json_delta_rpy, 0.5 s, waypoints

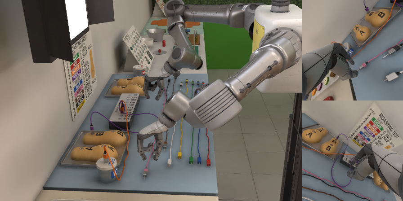R 547 -68 170, 12 -10 -99, 99 -10 13, 12, tips 15 31 134, 17 71 136, 6 47 80, -11 43 71. L 523 276 83, 0 18 -98, -100 0 0, 12, tips 15 -30 134, 16 -71 136, 7 -47 80, -11 -43 71. Base. Camera 359 1365 801, 12 -90 -41, -99 -11 -5

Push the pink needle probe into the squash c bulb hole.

{"right": {"position": {"x": -1.0, "y": -126.5, "z": -2.8}, "rotation": {"roll": -14.3, "pitch": 1.7, "yaw": 3.4}, "thumb": {"thumb_x": 0.1, "thumb_y": 0.1, "thumb_z": 0.0}, "index": {"index_x": 0.1, "index_y": -0.7, "index_z": 0.2}, "middle": {"middle_x": 0.8, "middle_y": 0.2, "middle_z": -0.3}, "ring": {"ring_x": 0.0, "ring_y": 0.5, "ring_z": -0.6}}, "left": {"position": {"x": 6.4, "y": -2.9, "z": -6.7}, "rotation": {"roll": 10.7, "pitch": 0.0, "yaw": 0.0}, "thumb": {"thumb_x": 0.2, "thumb_y": 0.2, "thumb_z": 0.1}, "index": {"index_x": -0.2, "index_y": 0.4, "index_z": -0.1}, "middle": {"middle_x": 0.0, "middle_y": -0.1, "middle_z": -0.7}, "ring": {"ring_x": 0.0, "ring_y": 0.0, "ring_z": 0.1}}, "base": {"forward": 0.3, "left": 0.0, "turn_left": 0.0}}
